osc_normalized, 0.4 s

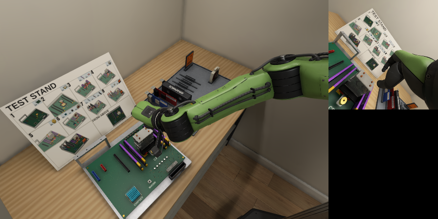R 367 -669 186, -14 -36 -92, 41 -87 27, 18, tips 15 23 125, 16 69 125, 6 43 74, -10 40 66. Base. Camera 500 -301 730, -32 -54 -78, -86 51 0

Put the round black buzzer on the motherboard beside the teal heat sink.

[-0.451, -0.192, -0.136, -0.060, 0.074, 0.180, 0.80, -0.003, 0.046, -0.005, -0.003, -0.009, -0.002, -0.001, -0.001, -0.002, 0.000, 0.004, 0.004, 0.000, 0.000, 0.000]
